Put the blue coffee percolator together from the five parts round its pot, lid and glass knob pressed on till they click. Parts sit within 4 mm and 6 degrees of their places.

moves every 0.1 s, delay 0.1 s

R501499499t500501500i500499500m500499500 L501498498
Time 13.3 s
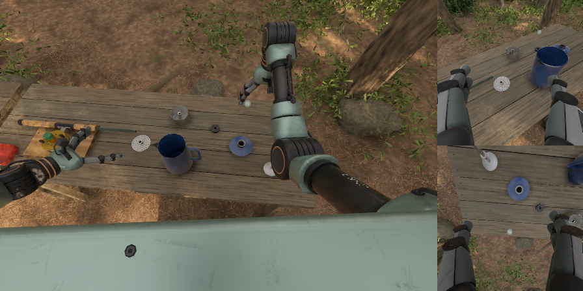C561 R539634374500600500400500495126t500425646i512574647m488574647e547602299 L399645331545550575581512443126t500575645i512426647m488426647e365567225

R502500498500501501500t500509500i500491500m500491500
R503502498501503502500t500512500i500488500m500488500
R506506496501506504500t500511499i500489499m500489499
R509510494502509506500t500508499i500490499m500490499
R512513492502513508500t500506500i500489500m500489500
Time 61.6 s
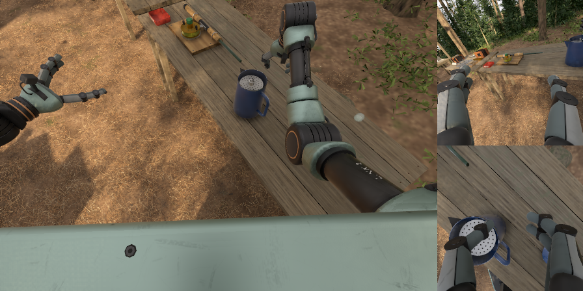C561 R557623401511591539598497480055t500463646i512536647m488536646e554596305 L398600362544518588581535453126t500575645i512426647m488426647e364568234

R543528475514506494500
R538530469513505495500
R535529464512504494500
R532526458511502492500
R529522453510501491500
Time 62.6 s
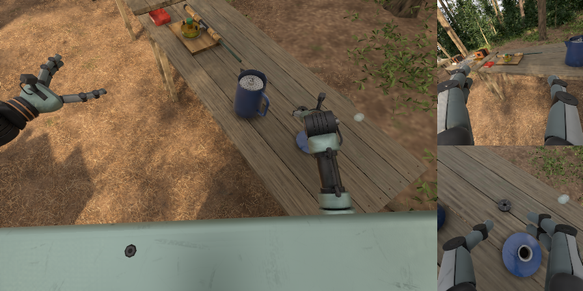C561 R588648363533566567594484470056t500463645i512536647m488536646e576624249 L398600363544518588581535453126t500575645i512426647m488426647e365568235

R510521460502498499500
R506515471
R504508483
R502504492
hold
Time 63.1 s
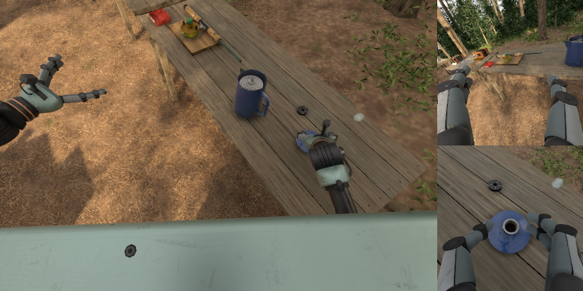C561 R592656348532564569595483472056t500463645i512536647m488536646e585620229 L398600363544518588581535453126t500575645i512426647m488426647e364568235

R501501498500500500500
hold
hold
hold
R501501500t500504500i500496500m500496500
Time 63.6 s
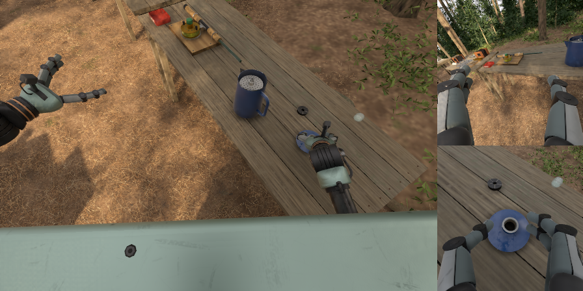C561 R592656347532564569595483472056t500463645i512536647m488536646e586620228 L398600363544518588581535453126t500575645i512426647m488426647e364568235

R502504501t500506499i500495499
R503509502t500503500i500497500m500497500
R504513503t500506499i500495499m500495499
R505515504t500500501i500499500m500499500
R505515505t500499501
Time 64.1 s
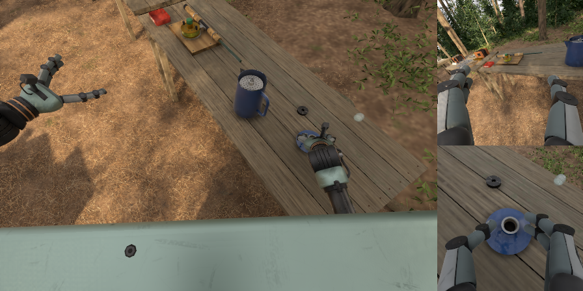C561 R593661349532564569594483472044t500469645i512530646m488531646e585621229 L398600363544518588581535453126t500575645i512426647m488426647e364568235

R504512504i500502501
R503509503t500504500i500496500m500496500
R502506501t500511500i500489500m500489500
R501503500t500508498i500494499m500495499
R501501500t500502500i500498500m500498500
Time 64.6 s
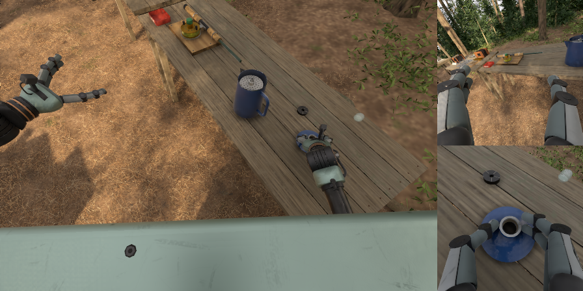C561 R594666351532564569594483472034t500474646i512525647m488525647e584621231 L398600363544518588581535453126t500575645i512426647m488426647e364568235

Rt500503500i500498500m500497500
Rt500515496i500489497m500488497
Rt500525490i500481494m500480494
Rt500527488i500481493m500477492
Rt500523490i500489496m500475492
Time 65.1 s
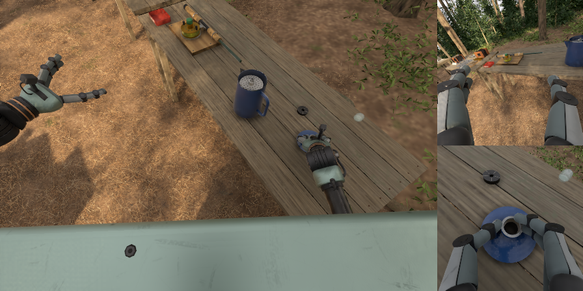C561 R595666351532564569594483472022t500480644i512511642m488527647e584621231 L398600363544518588581535453126t500575645i512426647m488426647e364568235

Rt500517494i500498500m500478494
Rt500513496i500504503m500479495
R501499499t500508497i500507503m500482495
R501496499t500506498i500507503m500484496
R500492499t500505499i500506502m500486497
R499484501500499500500t500505499i500505502m500487497
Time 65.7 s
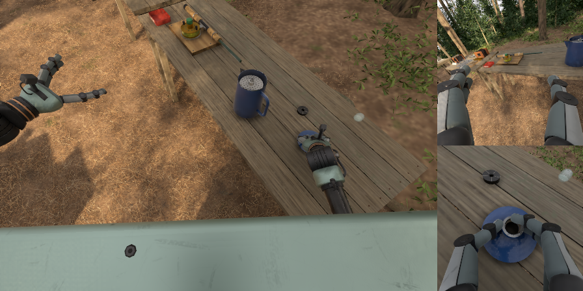C561 R595666351532565569594483472022t500480645i512510643m488528647e584621231 L398600363544518588581535453126t500575645i512426647m488426647e364568235

R497477503500498500500
R491470509501496500500t500506498m500489498
R485468515501494500500t500505498i500502500
R478466522500491500500m500490497
R474466527500489500500
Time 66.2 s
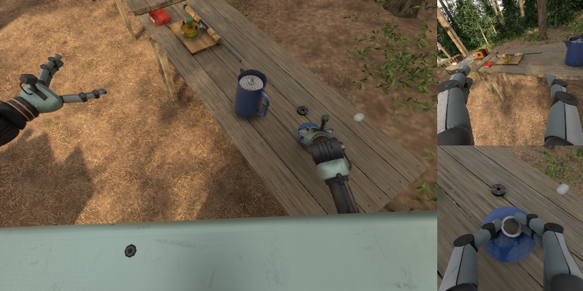C561 R591654354528564571596483477026t500478646i512515645m488526647e585621234 L398600363544518588581535453126t500575645i512426647m488426647e364568235

R472465528500488500500t500507498m500489497
R472463527500487500500t500509497i500498500m500488497
R473461524500486500500t500511497m500487497
R473460523500484500500i500497499
R473460521500484500500m500486496
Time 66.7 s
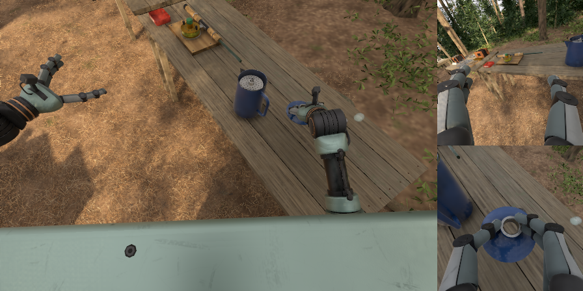C561 R576636368513564575598483498026t500477645i512515645m488526647e579623249 L398600363544518588581535453126t500575645i512426647m488426647e365568235

R471462519500484500500t500509497i500499500m500488497
R467466517501483501500t500508498i500501501
R462472517501483501500t500507498m500489497
R458481516500483500500t500506498i500502500
R454489517500483500500t500506498i500502500m500490497
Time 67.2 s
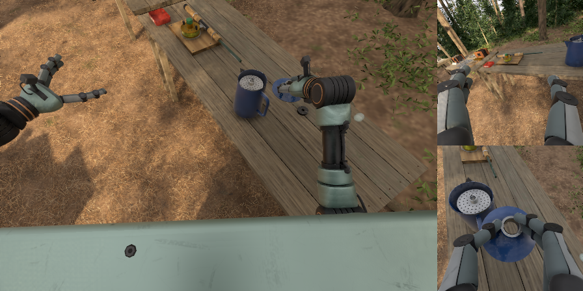C561 R559618378490564576595483527025t500478646i512514645m488526647e573622266 L398600363544518588581535453126t500575645i512426647m488426647e364568235

R457496515500484500500t500505498
R463500512500487501500t500506498m500489497
R475502507500491501500t500508498i500499500m500488497
R485501503500494500500t500510497i500498500m500487497
R494500501t500511497
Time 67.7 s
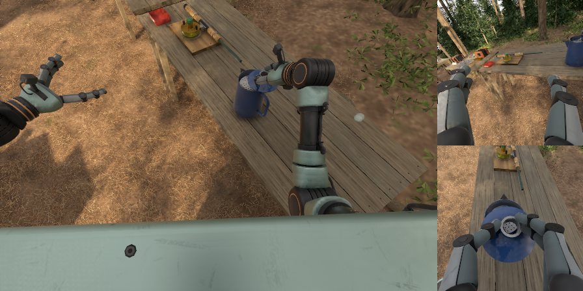C561 R538616385472564571585483549027t500477646i512516645m488525647e558619275 L398600362544518588581535453126t500575645i512426647m488426647e365568234

Rt500510497
R500500499t500509497m500489497
Rt500507498i500501500m500489497
Rt500506498i500502500m500490497
hold
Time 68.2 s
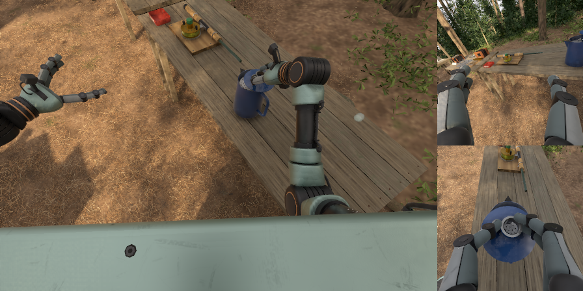C561 R536617386470565570584483551025t500478646i512514645m488526647e556619276 L398600362544518588581535453126t500575645i512426647m488426647e365568234

Rt500505498
Rt500507498m500489497
R502498499t500509497i500499500m500488497
Rt500511497i500497500m500487497
hold
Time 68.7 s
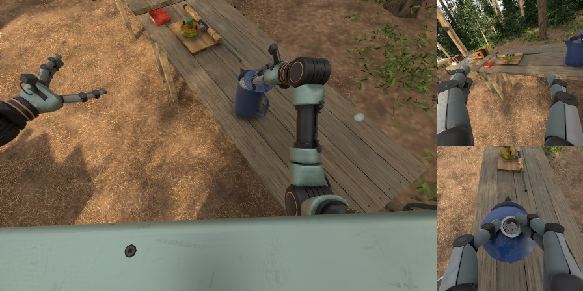C561 R536617386470565570584483551026t500477646i512516645m488525647e556619276 L398600363544518588581535453126t500575645i512426647m488426647e365568234

Ri500498499
Rt500508498i500500499m500488497
Rt500506498i500502500m500489497
R500499500t500505498i500503501m500490497
R499500502
R498501506t500506498m500489497
R496503512t500509498i500499500m500488497
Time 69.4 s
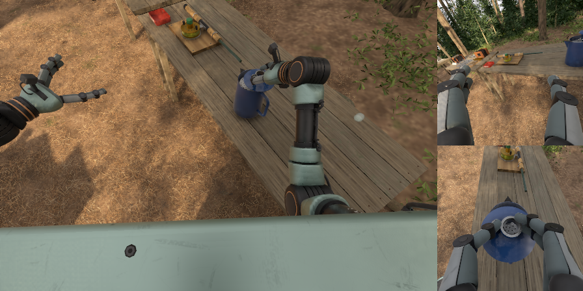C561 R536617386470565570584483551027t500477646i512515645m488525647e556619276 L398600363544518588581535453126t500575645i512426647m488426647e365568235

R494505516t500510497i500498499m500487497
R493507517500500499500
R494507515m500488497
R495509510t500509497
R498509504
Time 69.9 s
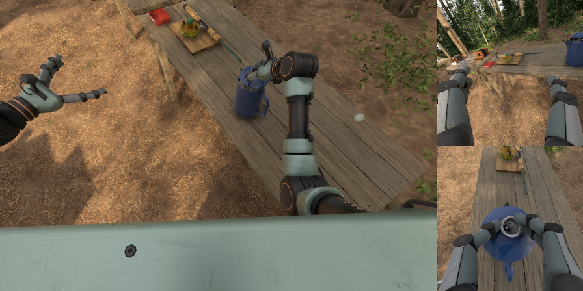C561 R532620394471565570584482551025t500477646i512514644m488526647e553616281 L398600362544518588581535453126t500575645i512426647m488426647e365568234

R501509500
R502507499t500508498i500501501
R502504499
R501501499
Rm500489497
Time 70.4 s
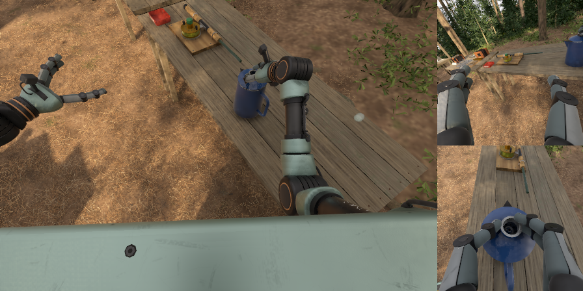C561 R532625396471565570584482551026t500477646i512515645m488526647e553616281 L398600363544518588581535453126t500575645i512426647m488426647e365568234

hold
Rt500506498m500490497
R501500499i500501500
R501501499
R501503499m500489497
R501506499t500507498i500499500m500488497
R501511499t500508498m500487497
R501514499i500498499m500486496
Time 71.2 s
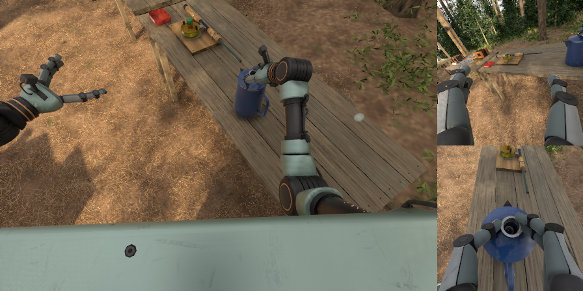C561 R532625396471564571584482551026t500478645i512516645m488526647e553616281 L398600363544518588581535453126t500575645i512426647m488426647e365568235

R501518499t500508498m500487497
R501519500t500509497m500488497
R502519500t500509497
R502517500t500510497i500499500m500486497
R503513500t500512496i500497499m500483497
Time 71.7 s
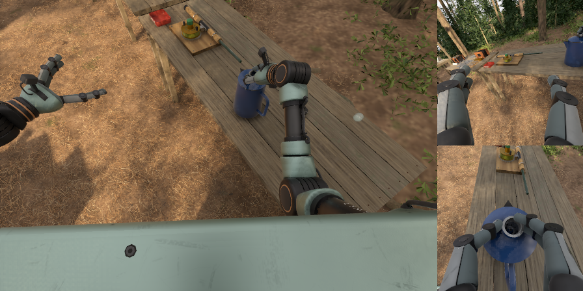C561 R532626397470562572584481551024t500480644i512514644m488528647e553617281 L398600363544517588581535453126t500575645i512426647m488426647e365568236

R503509500t500513496i500496499
R502505500i500497499
R502503500i500499500
R502503500t500511496i500501500
R502503500t500510497i500502501m500485497
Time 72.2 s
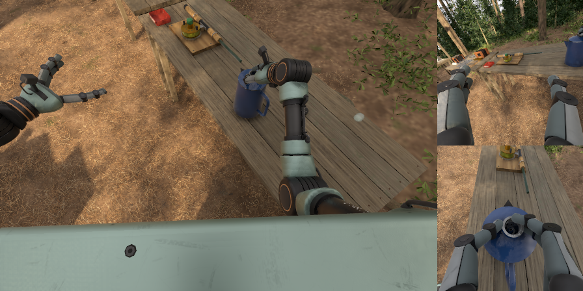C561 R532625396471564571584482551022t500480645i512511643m488528647e553616281 L398600363544518588581535453126t500575645i512426647m488426647e365568235

Rt500509497i500503501m500486497
Rt500508497m500487497
R502502500t500506498i500504501m500489498
R502501500t500505498i500504501m500490498
R502498500t500504499i500504501m500491499
R502496499t500503499m500492499
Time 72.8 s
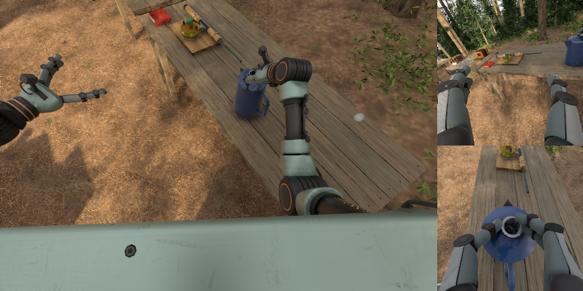C561 R532625396471565570584482551026t500479645i512516645m488527647e553616281 L398600363544518588581535453126t500575645i512426647m488426647e365568235

R501494499i500502501m500493499
R501493499m500494499
Rt500504499
Ri500501500
R501497499
